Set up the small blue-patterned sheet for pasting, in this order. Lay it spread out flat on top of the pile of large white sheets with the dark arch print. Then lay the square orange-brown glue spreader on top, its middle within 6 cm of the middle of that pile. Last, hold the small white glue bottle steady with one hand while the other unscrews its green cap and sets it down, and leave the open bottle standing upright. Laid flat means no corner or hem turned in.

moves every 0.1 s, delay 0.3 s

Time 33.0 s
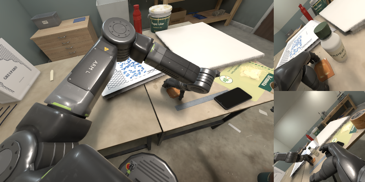C551 R605581278407511536536500593088t515495625i521599626m504598626r487599621l472598605e610585167 L540613336499600502537502407086t515505624i521405625m504403625r488404622l472402606e480533329

Li500505500m500505500r500505500l500502501
L498501500t500493500i500505500m500505500r500505500l500504502
L498501500501499500500i500505500m500505500r500505500l500509502
Lt500494500i500505500m500505500r500505500l500504501
Lt500493500i500505500m500505500r500505500l500504500
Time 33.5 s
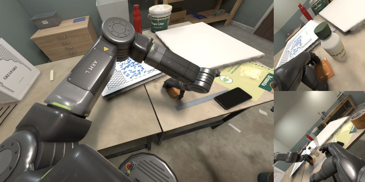C551 R605581278407511536536500593088t515495625i521599626m504598626r487599621l472598605e610585167 L540613336499600501537501407075t515500624i521411625m504409625r488411622l473405607e480533329

Lt500492500i500505500m500505500r500505500l500505500
Li500505500m500505500r500505500l500506500
Lt501497501i500505500m500505500r500505500l500506500
L499501500i500505500m500505500r500505500l500506500
Li500505500r500505500l500506500
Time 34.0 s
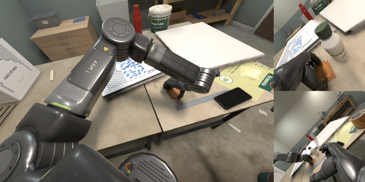C551 R605581278407511536536500593088t515495625i521599626m504598626r487599621l472598605e610585167 L540613336499600501538501408063t514496624i521418625m504417625r488419622l473416609e480533329

Lt501498500i500505500m500505500r500505500l500506500
L499501499t501499500i500505500m499500500r500505500l500506500
Li500505500r500505500l500506500
Li500506500r500505500l500505500
Lt501493501i500503500m500501500r500499500l500498500
